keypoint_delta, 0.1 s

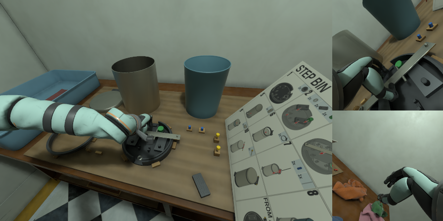R 615 68 84, 13 87 48, 22 -50 84, 30, tips 13 18 104, 18 61 105, 3 61 105. L -99 385 334, 4 99 15, -22 15 -96, 20, tips 13 -16 90, 14 -61 91, 6 -36 62. Base. Camera 1235, -5 65 76, 100 8 0

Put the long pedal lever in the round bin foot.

R500500500499502496501498504t500500500i500499500m500499500 L500502502496499484499503493t500501501i500498501m500500501 B500500500
